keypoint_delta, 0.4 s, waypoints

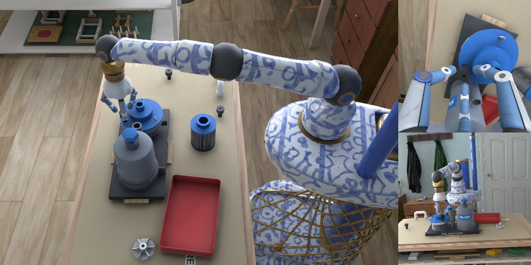R -247 912 814, -1 100 -1, 98 0 -21, 38, tips 0 -27 146, 23 13 147, -23 14 146. Base. Camera 1874, 0 78 62, 100 0 0

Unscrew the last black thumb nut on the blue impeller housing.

R499504499517500497485500504t500509501i492496500m507496501
